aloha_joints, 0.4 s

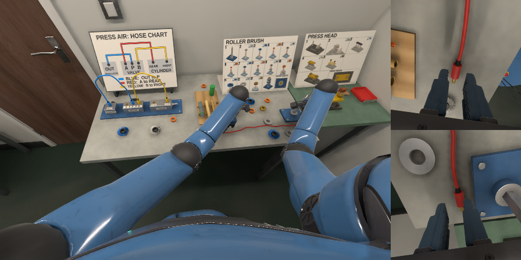R joints 39 41 70 -8 -104 48, 530 -613 50, 0 -17 -99, 100 3 0, 24. L joints -44 51 49 -7 -108 134, 527 -182 50, -1 17 -98, -100 -2 0, 24. Torso joints 582. Base. Camera 101 -8 696, 55 -6 -83, -10 -99 0
[-0.771, 0.894, 0.863, -0.126, -1.880, 2.335, 0.25, 0.673, 0.708, 1.217, -0.137, -1.811, 0.829, 0.25, 0.582, 0.000, 0.000, 0.000]

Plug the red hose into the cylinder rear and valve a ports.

[-0.772, 0.887, 0.818, -0.124, -1.829, 2.343, 0.25, 0.672, 0.695, 1.179, -0.136, -1.763, 0.846, 0.35, 0.582, 0.000, 0.000, 0.000]
